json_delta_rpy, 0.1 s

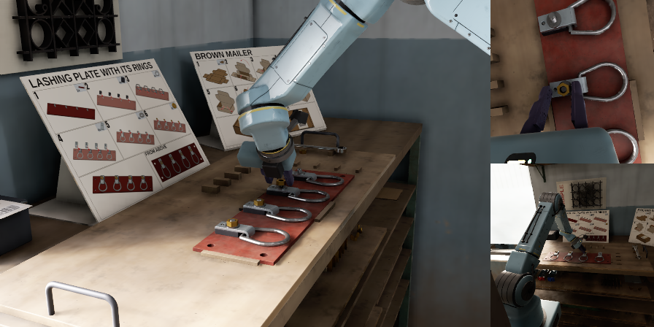R 620 -152 873, 0 -61 -79, -100 -1 1, 32. Base. Camera 256 816 1187, 41 -87 -26, -91 -42 -2

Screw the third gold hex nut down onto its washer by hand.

{"arm": {"position": {"x": 0.4, "y": -2.7, "z": -0.4}, "rotation": {"roll": 4.4, "pitch": 1.0, "yaw": 6.9}}}
